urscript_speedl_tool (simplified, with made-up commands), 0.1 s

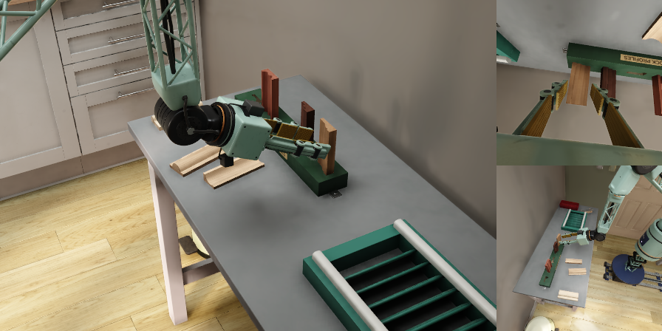R 123 840 1196, 79 47 40, -45 1 89, 63. Camera 968, -1 60 80, 100 2 0

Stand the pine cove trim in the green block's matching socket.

speedl(in_tool([0.074, 0.064, -0.189, -0.07, 0.33, -0.08]), a=5)
rq_move(168)
